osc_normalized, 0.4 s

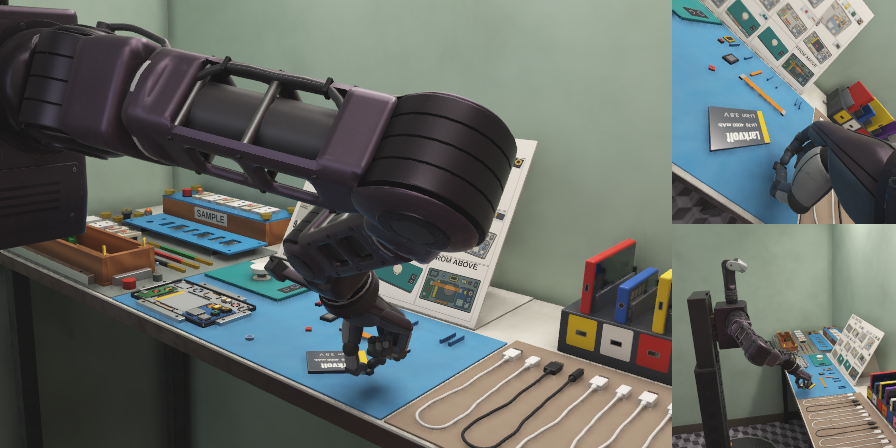R 357 -252 19, -2 0 -100, 100 -7 -2, 0, tips 15 30 90, 16 47 91, 6 36 55, -8 35 49, -18 34 44. Base. Camera -247 -711 387, 74 63 -24, 65 -76 3

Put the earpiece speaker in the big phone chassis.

[0.078, 0.312, 0.025, -0.004, 0.110, 0.435, 0.99, 0.000, 0.000, 0.000, 0.000, 0.000, 0.000, 0.000, 0.007, -0.010, 0.000, 0.000, 0.000, 0.000, 0.000, 0.000, 0.000, 0.000, 0.000]
